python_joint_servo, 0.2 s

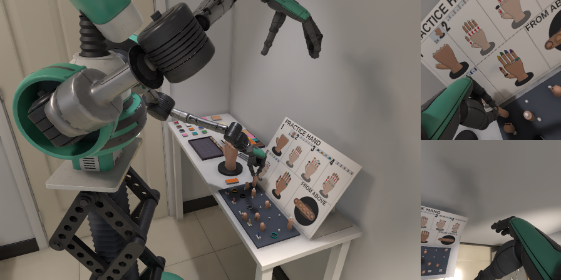R joints 123 16 -83 79 -96 95 -118, 492 14 630, 0 0 -100, 100 0 0, 96, tips 15 -12 123, 21 106 124, 4 106 125, -13 107 122, -28 104 102. L joints 10 41 -29 100 8 -66 61, 475 292 82, 0 0 -100, -91 -42 0, 0, tips 15 -37 124, 16 -56 125, 6 -44 69, -10 -40 61, -21 -40 56. Torso joints 376. Base. Camera 336 -772 792, -4 88 -47, 100 5 1
right.servo_j([2.152, 0.286, -1.443, 1.374, -1.669, 1.659, -2.064])
right.gripper.move(0.096)
right.move_thumb(0.015, -0.012, 0.123)
right.move_index(0.021, 0.106, 0.124)
right.move_middle(0.004, 0.106, 0.125)
right.move_ring(-0.013, 0.107, 0.122)
right.move_little(-0.028, 0.104, 0.102)
left.servo_j([0.176, 0.708, -0.509, 1.739, 0.137, -1.158, 1.060])
left.gripper.move(0.000)
left.move_thumb(0.015, -0.037, 0.124)
left.move_index(0.016, -0.056, 0.125)
left.move_middle(0.006, -0.044, 0.069)
left.move_ring(-0.010, -0.040, 0.061)
left.move_little(-0.021, -0.040, 0.056)
torso.move(0.376)
base.move(0.000, 0.000, 0.000)

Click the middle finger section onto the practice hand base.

left.servo_j([0.177, 0.717, -0.502, 1.762, 0.148, -1.178, 1.055])
left.move_thumb(0.016, -0.044, 0.122)
left.move_index(0.017, -0.048, 0.123)
left.move_middle(0.006, -0.044, 0.066)
left.move_ring(-0.010, -0.040, 0.060)
left.move_little(-0.021, -0.040, 0.054)
